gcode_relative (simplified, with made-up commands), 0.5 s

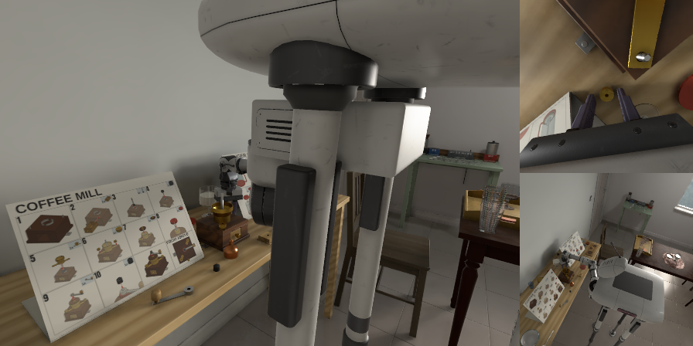R 742 -378 29, 0 1 -100, 50 87 1, 39. Base. Camera -17 412 490, 59 -77 -24, -79 -61 3

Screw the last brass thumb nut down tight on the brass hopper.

G91 G1 X-0.2 Y0.9 Z-8.7 A0.0 B0.0 C0.0 S0.3
